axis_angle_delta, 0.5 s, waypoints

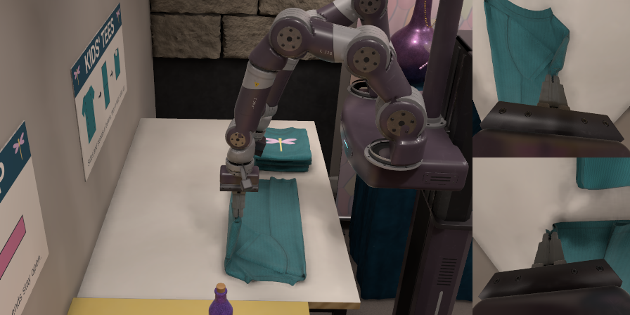R 436 -200 55, 32 1 -95, -95 -5 -32, 4. L 416 142 128, 1 0 -100, 100 6 1, 2. Base. Camera 356 1358 967, 5 -87 -49, -100 -6 2

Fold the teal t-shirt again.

right position: -1.7 -0.1 -0.5; rotation: 0.07 -1.00 0.01 9.0; gripper: 0.3
left position: -5.7 -0.2 -1.6; rotation: 0.03 1.00 0.10 0.3; gripper: 0.4
base: 0.0 0.0 0.0
